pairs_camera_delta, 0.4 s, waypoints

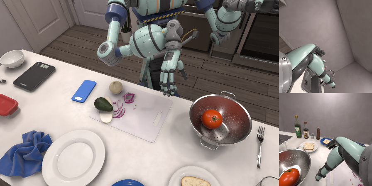R 155 -31 753, 35 84 41, -61 53 -59, 96, tips 15 -12 123, 21 106 124, 4 107 126, -13 107 122. L 510 -318 718, -14 64 -76, -98 -1 17, 96, tips 15 12 123, 21 -106 124, 4 -106 125, -13 -107 122. Camera 795, -8 -65 -76

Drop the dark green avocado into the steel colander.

R: position x=-139 y=-19 z=+43 rotation rx=-3.4 ry=-3.2 rz=-2.6 thumb thumb_x=+0 thumb_y=+0 thumb_z=+0 index index_x=+0 index_y=+0 index_z=+0 middle middle_x=+0 middle_y=+0 middle_z=+0 | L: position x=+0 y=+0 z=+0
